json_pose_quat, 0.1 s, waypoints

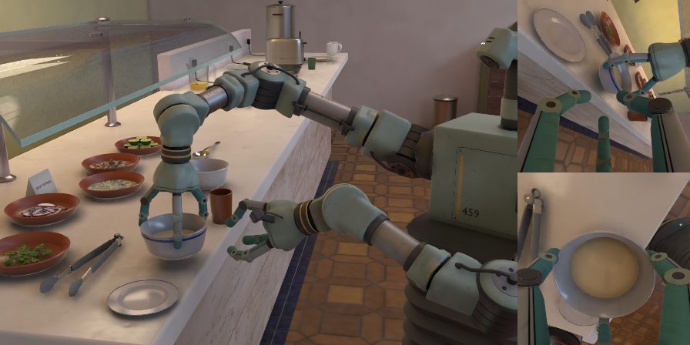R 498 -508 78, 4 -7 -100, -42 90 -8, 126, tips 0 -75 147, 59 34 147, -60 36 147. L 480 -334 100, 22 -89 -41, 10 -39 91, 44, tips 0 30 147, 26 -15 147, -26 -15 147. Camera 1209 432 557, -68 -67 -30, -69 72 -2
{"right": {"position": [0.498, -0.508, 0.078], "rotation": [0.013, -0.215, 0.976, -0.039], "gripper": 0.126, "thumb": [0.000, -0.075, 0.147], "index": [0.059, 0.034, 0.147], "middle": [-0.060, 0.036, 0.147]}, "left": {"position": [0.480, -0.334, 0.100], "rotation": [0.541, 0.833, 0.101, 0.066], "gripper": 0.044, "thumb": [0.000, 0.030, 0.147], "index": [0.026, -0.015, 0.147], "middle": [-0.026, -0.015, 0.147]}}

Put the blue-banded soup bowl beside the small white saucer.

{"right": {"position": [0.512, -0.483, 0.071], "rotation": [0.016, -0.208, 0.977, -0.037], "gripper": 0.111, "thumb": [0.000, -0.057, 0.150], "index": [0.034, 0.022, 0.148], "middle": [-0.035, 0.021, 0.148]}, "left": {"position": [0.479, -0.334, 0.100], "rotation": [0.540, 0.833, 0.103, 0.066]}}
